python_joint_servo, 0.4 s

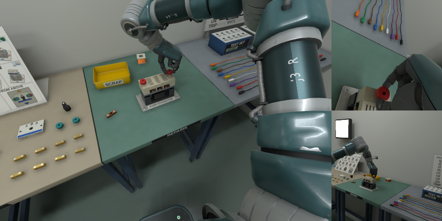R joints 122 22 -132 82 -77 99 -37, 579 -196 130, 0 0 -100, -14 -99 0, 10, tips 15 29 124, 15 63 125, 7 45 63, -10 43 56, -22 41 51. Torso joints 647. Base. Camera 126 -27 482, 59 -20 -79, -32 -95 0
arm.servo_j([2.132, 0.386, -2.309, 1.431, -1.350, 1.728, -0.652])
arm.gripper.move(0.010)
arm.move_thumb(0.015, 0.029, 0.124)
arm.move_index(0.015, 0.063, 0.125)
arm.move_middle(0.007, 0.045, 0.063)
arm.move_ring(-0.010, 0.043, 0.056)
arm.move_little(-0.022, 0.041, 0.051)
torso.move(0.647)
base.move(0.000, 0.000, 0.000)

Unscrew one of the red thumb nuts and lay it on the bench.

arm.servo_j([2.188, 0.385, -2.314, 1.438, -1.289, 1.777, -0.612])
arm.gripper.move(0.000)
arm.move_thumb(0.016, 0.042, 0.121)
arm.move_index(0.018, 0.049, 0.121)
arm.move_ring(-0.011, 0.042, 0.056)
arm.move_little(-0.021, 0.041, 0.051)
